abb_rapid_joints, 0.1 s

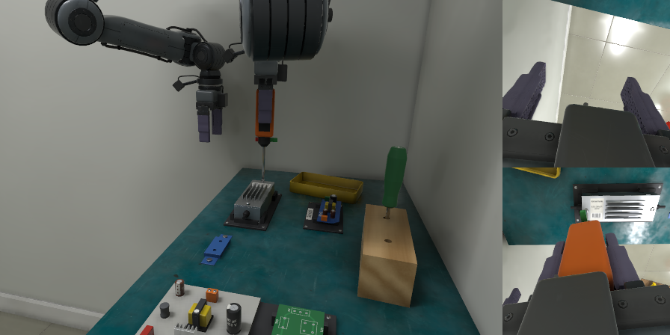R joints 3 1 -62 101 14 -101 84, 257 82 205, 1 0 -100, -58 -82 -1, 46. L joints -29 7 16 112 -71 -76 15, 216 294 127, 0 0 -100, -69 -72 0, 94. Torso joints 672. Base. Camera -185 -580 326, 50 81 -30, 86 -52 2
T_ROB_R: MoveAbsJ [2.5,1.4,-61.7,100.8,13.6,-100.6,83.6], vmax, fine, tool0;
T_ROB_R: g_MoveTo 46.3;
T_ROB_L: MoveAbsJ [-28.8,6.6,15.8,112.2,-71.0,-76.0,15.5], vmax, fine, tool0;
T_ROB_L: g_MoveTo 94.0;
Set_torso [672.2];
Set_base [0.0,0.0,0.0];

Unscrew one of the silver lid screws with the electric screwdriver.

T_ROB_R: MoveAbsJ [3.0,1.3,-61.8,101.6,13.6,-102.2,83.7], vmax, fine, tool0;
T_ROB_R: g_MoveTo 36.4;
T_ROB_L: MoveAbsJ [-28.8,6.7,15.7,112.1,-70.8,-76.0,15.5], vmax, fine, tool0;
Set_base [0.0,0.1,0.0];
